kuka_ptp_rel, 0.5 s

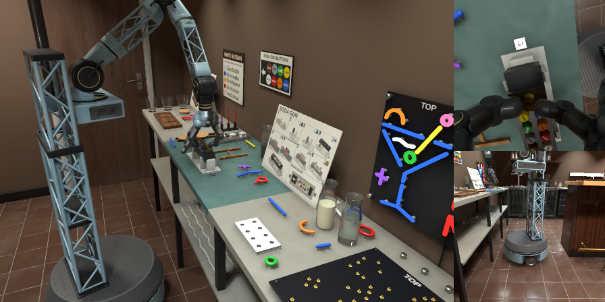R joints 4 49 -49 123 63 39 111, 446 -371 1009, 1 0 -100, -87 49 0, 13, tips 0 -20 158, 30 104 173, 0 16 160, -30 95 176. Torso joints 681. Base. Camera -291 -1567 1554, 54 76 -37, 81 -58 0

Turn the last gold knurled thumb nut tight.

PTP_REL {A1 0.83, A2 -0.89, A3 1.41, A4 0.10, A5 -1.22, A6 -1.34, A7 -6.65}
GRIP(15.2)
SET_thumb({thumb_x 0.0, thumb_y -13.9, thumb_z 7.9})
SET_index({index_x 0.0, index_y -3.5, index_z 3.0})
SET_middle({middle_x 0.0, middle_y 20.5, middle_z 11.5})
SET_ring({ring_x 0.0, ring_y -1.1, ring_z 0.3})
